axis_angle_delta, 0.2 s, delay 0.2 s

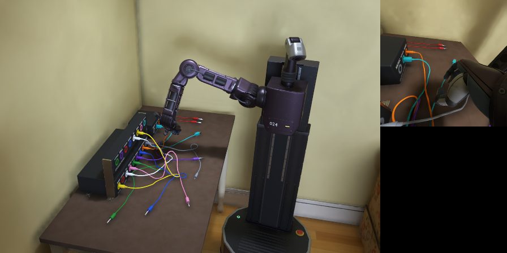R 110 -564 90, -18 -42 -89, -92 40 0, 14, tips 14 21 90, 14 58 91, 5 36 63, -8 33 55, -18 33 50. Base. Camera 1640 119 1054, -82 -30 -48, -35 94 1

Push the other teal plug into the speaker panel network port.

position: -3.0 1.8 0.0; rotation: 0.07 -0.04 -1.00 18.7; gripper: 1.4; thumb: 0.0 0.0 0.0; index: 0.0 0.1 0.0; middle: 0.0 0.0 0.0; little: 0.1 0.0 0.0
base: 0.0 0.0 0.0
